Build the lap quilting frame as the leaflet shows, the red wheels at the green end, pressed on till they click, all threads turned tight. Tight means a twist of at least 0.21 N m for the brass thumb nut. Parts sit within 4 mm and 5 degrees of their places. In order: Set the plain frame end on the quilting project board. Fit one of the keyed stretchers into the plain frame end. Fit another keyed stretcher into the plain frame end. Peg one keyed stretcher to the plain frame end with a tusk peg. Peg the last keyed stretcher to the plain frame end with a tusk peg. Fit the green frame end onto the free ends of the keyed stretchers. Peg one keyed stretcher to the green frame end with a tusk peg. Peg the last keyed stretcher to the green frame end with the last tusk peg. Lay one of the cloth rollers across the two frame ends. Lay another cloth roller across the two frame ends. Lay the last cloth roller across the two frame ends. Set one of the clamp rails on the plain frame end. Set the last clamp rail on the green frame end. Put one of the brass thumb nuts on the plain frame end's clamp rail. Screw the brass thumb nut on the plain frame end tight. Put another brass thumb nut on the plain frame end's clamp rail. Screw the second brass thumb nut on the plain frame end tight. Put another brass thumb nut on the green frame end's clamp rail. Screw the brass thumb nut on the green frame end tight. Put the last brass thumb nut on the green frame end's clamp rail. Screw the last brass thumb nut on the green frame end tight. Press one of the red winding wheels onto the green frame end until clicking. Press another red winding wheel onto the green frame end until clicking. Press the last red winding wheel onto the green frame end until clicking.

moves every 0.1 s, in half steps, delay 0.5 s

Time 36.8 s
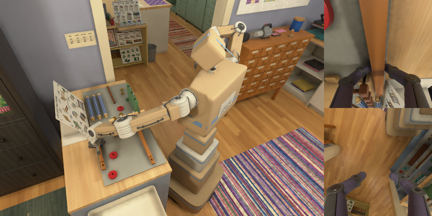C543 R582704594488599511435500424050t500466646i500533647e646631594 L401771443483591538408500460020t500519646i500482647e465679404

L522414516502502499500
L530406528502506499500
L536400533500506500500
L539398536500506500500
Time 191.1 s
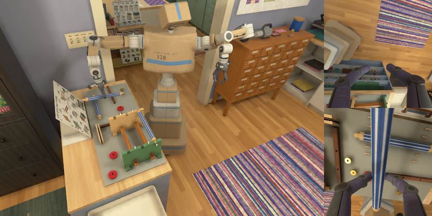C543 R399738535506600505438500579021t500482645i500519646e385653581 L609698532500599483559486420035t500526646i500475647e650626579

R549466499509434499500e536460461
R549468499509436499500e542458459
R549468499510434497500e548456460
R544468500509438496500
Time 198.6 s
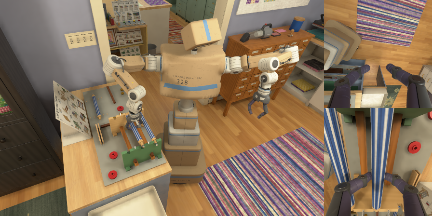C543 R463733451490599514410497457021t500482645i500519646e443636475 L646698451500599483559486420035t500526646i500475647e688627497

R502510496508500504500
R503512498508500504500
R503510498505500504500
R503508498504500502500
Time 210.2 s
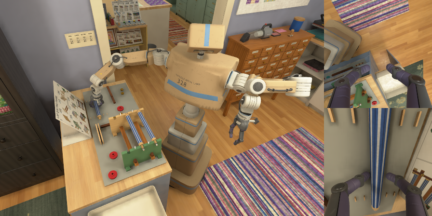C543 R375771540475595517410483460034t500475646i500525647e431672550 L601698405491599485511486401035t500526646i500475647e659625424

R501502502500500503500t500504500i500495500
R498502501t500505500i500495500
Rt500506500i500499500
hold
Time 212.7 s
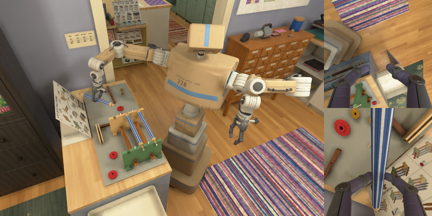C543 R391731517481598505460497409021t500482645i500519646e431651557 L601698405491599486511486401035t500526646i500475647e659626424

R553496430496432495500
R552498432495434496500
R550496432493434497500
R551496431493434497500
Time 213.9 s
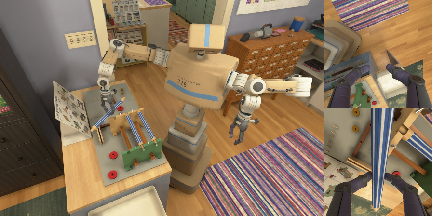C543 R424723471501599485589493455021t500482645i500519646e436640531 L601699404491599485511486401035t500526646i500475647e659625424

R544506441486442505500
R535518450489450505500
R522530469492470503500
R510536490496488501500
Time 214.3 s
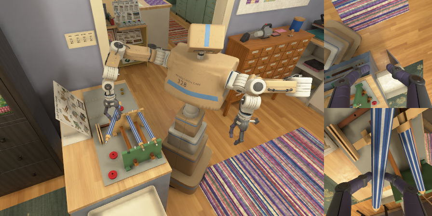C543 R433722458504598479600494496021t500482645i500519646e438639525 L601698405491599485511486402035t500526646i500475647e659626424

R502524503
hold
hold
hold
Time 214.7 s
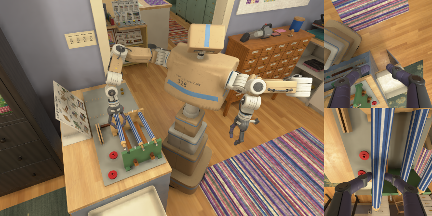C543 R443725443512596474591500541021t500482645i500519646e442642515 L601699404491599486511486401035t500526646i500475647e659626424

hold
hold
hold
R500494507
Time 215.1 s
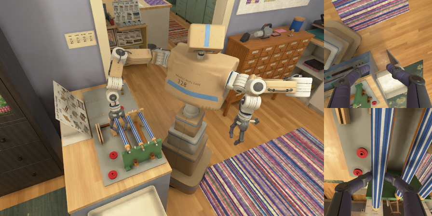C543 R444729443512595473590501543021t500482645i500519646e441644515 L601699404491599486511486401035t500526646i500475647e659626424

R500494510
R500494507
hold
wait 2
R500500503
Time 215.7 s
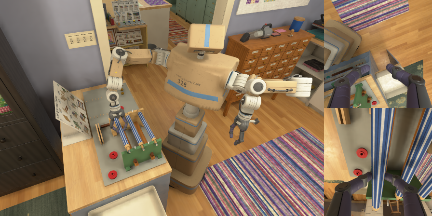C543 R444729443512595473590501543021t500482645i500519646e441644516 L601699404491599486511487401035t500526646i500475647e659626424

R498504501496500498500
R497508502495498496500
R497508502495498496500
R500508503496500498500
R502508503496500498500
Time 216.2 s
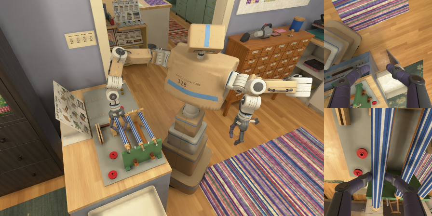C543 R444729443512595473590501543021t500482645i500519646e441644516 L601699404491599486511487401035t500526646i500475647e659626424

R502508503496500498500e498504501
R499506506496500498500
R497502507
R499500508
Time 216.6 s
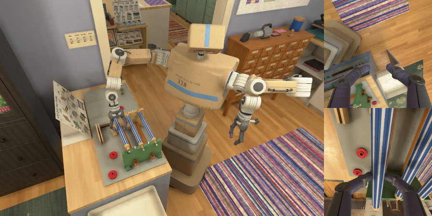C543 R443731443514594470590500543021t500482645i500519646e440646517 L601699404491599486511487401035t500526646i500475647e659626424

R499498506
R501500504501500502500
R501504504505500504500
R501506502507500503500
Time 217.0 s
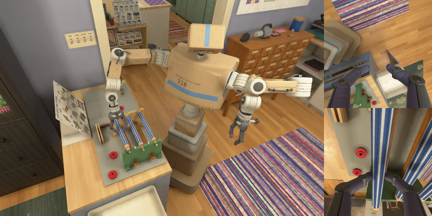C543 R443733444516593468590500543021t500482645i500519646e438647519 L601699404491599486511487401035t500526646i500475647e659625424

R501506502507500503500
R502506503507500503500
R500506503508500504500
R500506503
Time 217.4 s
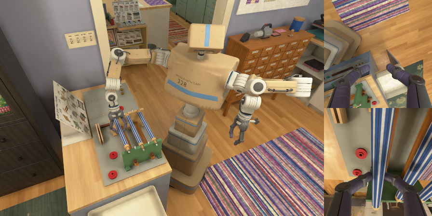C543 R443734444515593468590500543021t500482645i500519646e438647519 L601699404491599486511487401035t500526646i500475647e659625424

R501504502504500502500
R501502502
hold
hold
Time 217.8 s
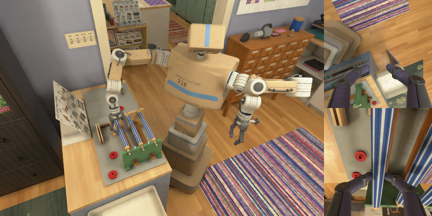C543 R443736444513595473590499543021t500482645i500519646e441647514 L601699404491599486511487401035t500526646i500475647e659625424

Rt500518493i500472487
Rt500503499i500495499
Rt500498500i500501500
Rt500496500i500503500
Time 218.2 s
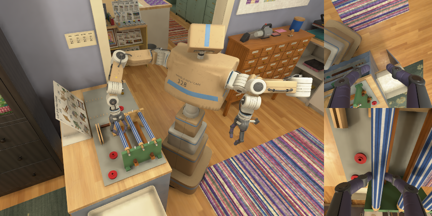C543 R443737444512596476590499543021t500482645i500519646e442647512 L601699404491599486511486401035t500526646i500475647e659625424

Rt500493500i500507500
Rt500492500i500508500
Rt500495500i500506500
Ri500502500
R501490504
R498468511
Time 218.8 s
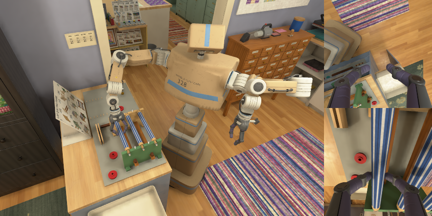C543 R443737444512596476590499543027t500478646i500521647e442647512 L601699404491599486511487401035t500526646i500475647e659625424

R497446517498506501500
R502430520500518503500
R511422522498532504500
R521420522497550507500
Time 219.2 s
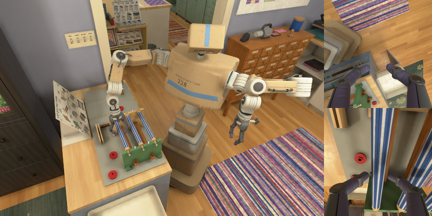C543 R443737444512596476590499543040t500472646i500528647e442647512 L601699404491599486511487401035t500526646i500475647e659625424

R526430523497560507500e507458520
R527454520496560505500e510468507
R523476518495552504500
R518488514495540504500
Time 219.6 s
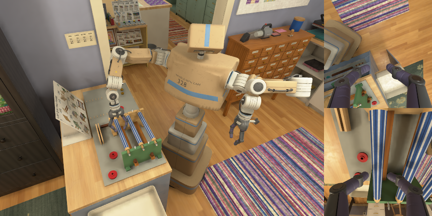C543 R443726447509596474593501535039t500472646i500527647e440640519 L601699404491599486511487401035t500526646i500475647e659625424

R511496509497526502500
R506498505498512501500
hold
hold
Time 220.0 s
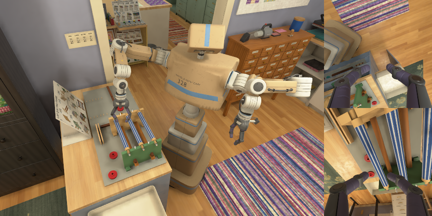C543 R447714451493595471600506495039t500472646i500527647e441633523 L601699404491599486511487401035t500526646i500475647e659626424

hold
B500497493
B498492477
B497486459
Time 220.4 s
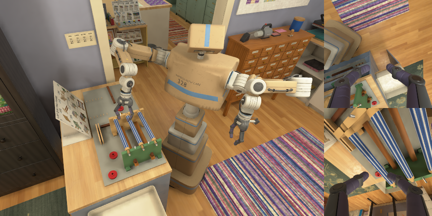C543 R449713452486595470597507479039t500472646i500527647e442633522 L601699404491599486511487401035t500526646i500475647e659626424

B496481445
B495479439
B494478437
B495479440
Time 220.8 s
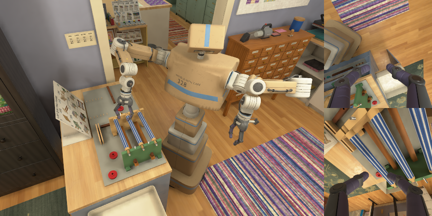C543 R448713454486595471597508477039t500472646i500527647e441633523 L599699404491599486509487401035t500526646i500475647e658626424

B496483451
B498489468
B499495487
hold
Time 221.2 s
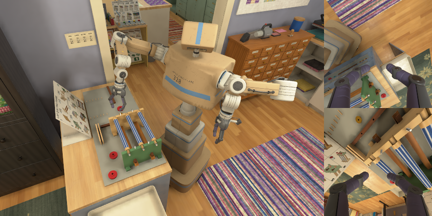C543 R433714480482595473592507462039t500472646i500527647e438633546 L574698407489599487493486401035t500526646i500475647e638625417

hold
hold
hold
R501504504500502500500i500499500
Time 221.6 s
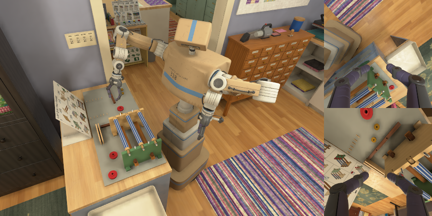C543 R425713502479595475587507451039t500472646i500527647e438633569 L556698412488599488481486403035t500526646i500475647e618626413

R508530504497512502500t500502500i500496499
R514560505494524505500t500508498i500487496
R519590506492534506500t500503500i500495499
R523606508489540505500t500508498i500488497
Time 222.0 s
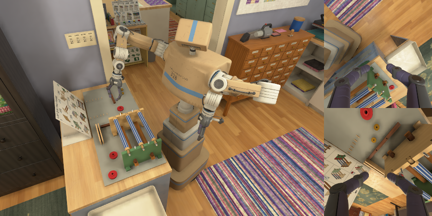C543 R425713501478595476587507451039t500472646i500527647e438633570 L556699411487599489481487403035t500526646i500475647e618626413

R526618508486544508500t500497501i500506502e492570449
R525616511486544508500t500497501e499576441
R524608510486542508500e505580439
R521600509486538508500
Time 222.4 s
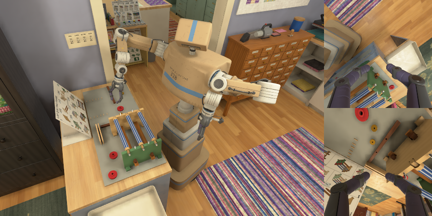C543 R427725502473593477578508438026t500477645i500519644e437639567 L556699411487599489481487403035t500526646i500475647e618626413

R517576507487530507500
R512552506491520504500
R508528504494510502500
hold
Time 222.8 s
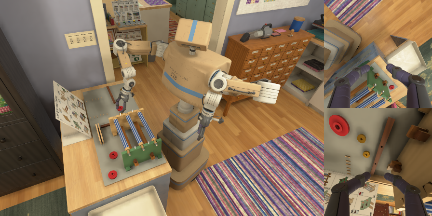C543 R432750503461589479555504416032t500475646i500524646e436655555 L556699411487599489481487403035t500526646i500475647e618626413

R501498502500500500500
hold
R498498501
R493510500
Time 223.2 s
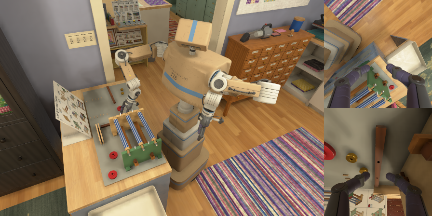C543 R434762504454587480541500409034t500474646i500525646e438666549 L556699411487599489481487403035t500526646i500475647e618626413

R486524498
R484532495
R484532495
R485528496e500528510
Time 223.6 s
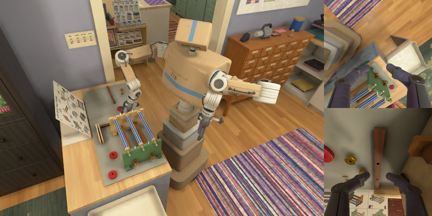C543 R434762504454587480541500409034t500474646i500525646e438666549 L556699411487599489481487403035t500526646i500475647e618626413

R488522497e499528513
R493510500e500516507
hold
R500498503
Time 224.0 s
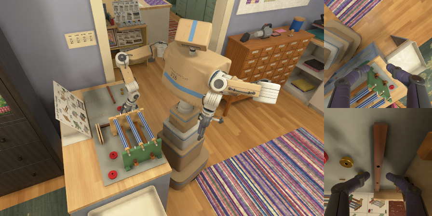C543 R431769503454587480541500409034t500474646i500525646e439670549 L556699411487599489481487403035t500526646i500475647e618626413

hold
hold
Rt500504500i500496500
hold
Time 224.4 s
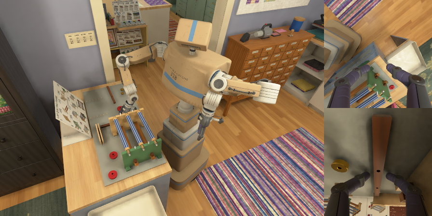C543 R429772502454587480541500409034t500474646i500525646e439674551 L556699411487599489481487403035t500526646i500475647e618626413

Rt500504500i500496500
Rt500504500i500496500
Rt500504500i500496500
Rt500504500i500496500
Rt500504500i500496500
Rt500504500i500496500
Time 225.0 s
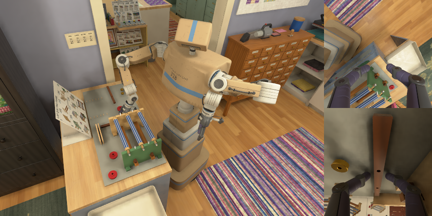C543 R429772502454587480541500409028t500478646i500522646e439674551 L556699411487599489481487403035t500526646i500475647e618626413

Rt500504500i500496500
Rt500500501i500499500
Rt500511495i500484493
Rt500521489i500469483
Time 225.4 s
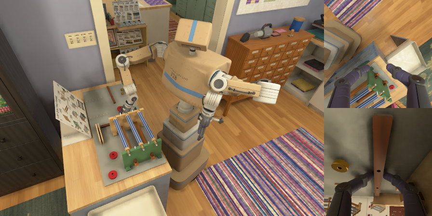C543 R429772502454587480541500409019t500482646i500518646e439674551 L556699411487599489481487403035t500526646i500475647e618626413

R501494502t500529482i500459473
R502472503t500523488i500467481
R502446503t500516493i500475488
R503420500t500510496i500481492
R504402499t500514494i500476489e496438501
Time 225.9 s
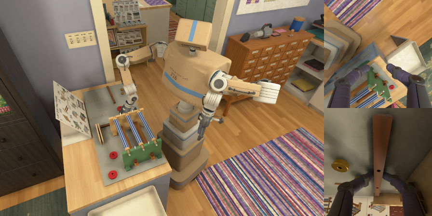C543 R429772502454587480541500409015t500485646i500516646e439674551 L556699411487599489481487403035t500526646i500475647e618626413

R506386498t500518491i500473486e497424500
R510378497t500521489i500469483e505408494
R523380491t500523488i500465480e520386480
R543390484t500526486i500462476e542376459
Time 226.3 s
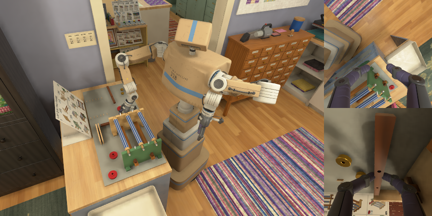C543 R429767502454587480541500409012t500487645i500515646e438671552 L556699411487599489481487403035t500526646i500475647e618626413

R566410475503498500500t500527485i500460475e562388443
R583424467e575402436
R575440470e564432449
R555454480e551450468
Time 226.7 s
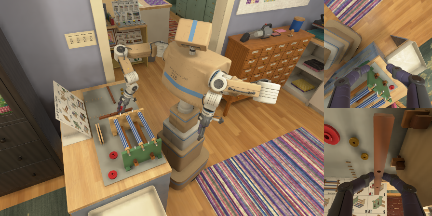C543 R430745501454587479541499409012t500486645i500515646e437655553 L556699411487599489481487403035t500526646i500475647e618625413

R529490492t500524487i500463478e532476477
R510524500t500519491i500471485e513504481
R500524503t500513495i500479491
R500508503t500511495i500481492
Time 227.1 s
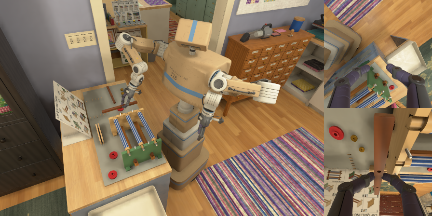C543 R445724495454586479542500409011t500487645i500514646e452629540 L556699411487599489481487403035t500526646i500475647e618626413

hold
hold
R505500494498498501500
R510502483495498504500
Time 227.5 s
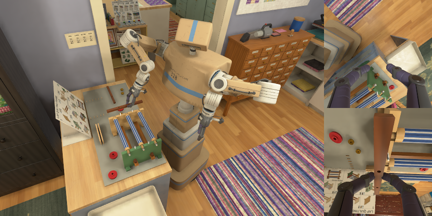C543 R450723493454587479542500409011t500486645i500514646e456626537 L556699411487599489481487403035t500526646i500475647e618625413

R512502479
R512502482497500502500
R507502490497500502500
hold
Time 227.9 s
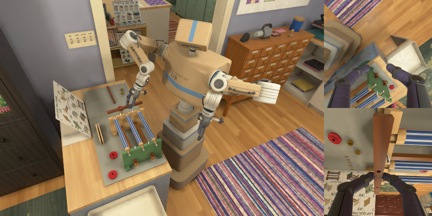C543 R450724493455587479542500409013t500486645i500514646e456627536 L556699411487599489481487403035t500526646i500475647e618626413

hold
hold
hold
hold
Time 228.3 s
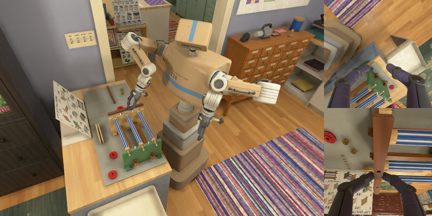C543 R452725488453585477543499410013t500486645i500514646e459629532 L556699411487599489481487403035t500526646i500475647e618626413

R500500503
R498502504
R498504504
R500504503
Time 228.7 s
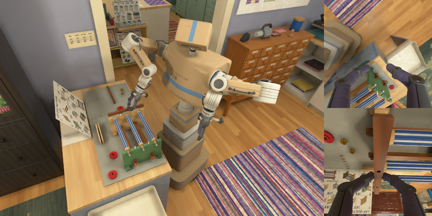C543 R452725488453585476543499410013t500486645i500514646e459629532 L556699411487599489481487403035t500526646i500475647e618626413

R501506504
R501508504
R501508504
R500508503
R501508502
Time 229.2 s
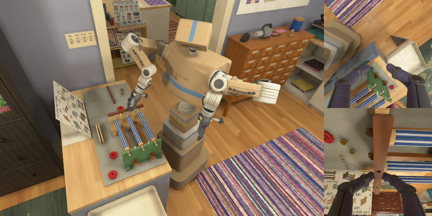C543 R452726488453585476543499410013t500486645i500514646e459630532 L556699411487599489481487403035t500526646i500475647e618626413

R501508502
R501508504
R501508504
R501508504
